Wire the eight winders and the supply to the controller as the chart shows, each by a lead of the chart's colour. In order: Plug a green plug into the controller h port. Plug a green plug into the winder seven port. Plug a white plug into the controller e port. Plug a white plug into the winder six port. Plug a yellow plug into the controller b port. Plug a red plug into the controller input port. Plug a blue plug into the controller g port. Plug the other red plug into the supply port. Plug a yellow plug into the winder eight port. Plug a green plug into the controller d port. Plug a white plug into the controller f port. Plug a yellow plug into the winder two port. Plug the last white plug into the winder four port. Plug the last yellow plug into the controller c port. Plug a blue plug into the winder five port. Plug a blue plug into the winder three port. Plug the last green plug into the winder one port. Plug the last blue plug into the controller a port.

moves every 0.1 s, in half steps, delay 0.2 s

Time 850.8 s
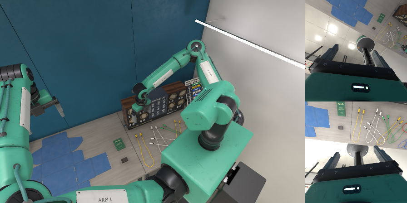C545 R489704416500600500570500571110e565611457 L406628342500600500570500571110e447589259

R506520506481526500460
R508526507474536501460
R507532509470546500471
R509536510466552499500e535554538
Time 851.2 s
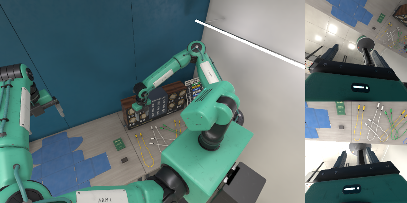C545 R490707417499600490579506560045e568616462 L406628342500600500570500571110e447589260

R507538511463556497500e538556537
R506538513463556497500e542560536
R506536513463556497500e546562533
R506536513463556497500e547562529
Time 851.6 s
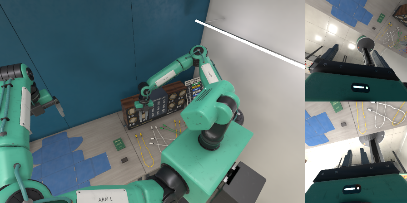C545 R491714419492594468596516524026e577627469 L406628342500600500570500571110e447589259

R505536515462556495500e546560525
R505534515462554495500
R505534517462554493500
R504534518462556493500
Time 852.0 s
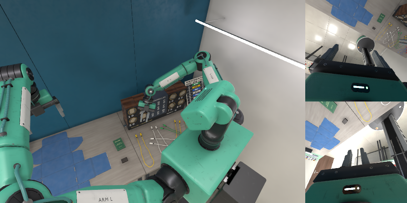C545 R491722422478583449597514480026e587639474 L406628342500600500570500571110e447589259

R504534518463556491500
R504532518463554491500
R505532521463554491500
R507534524463556491500
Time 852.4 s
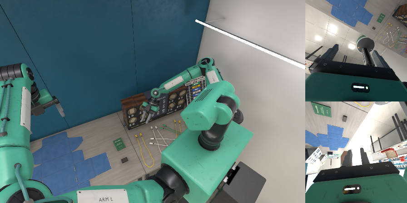C545 R492730426459570441582498442026e597651477 L406627342500600500570500571110e447589260

R506534525464556489500e544550501
R508534526464554489500e537546498
R507534528462554489500
R509534529462554487500
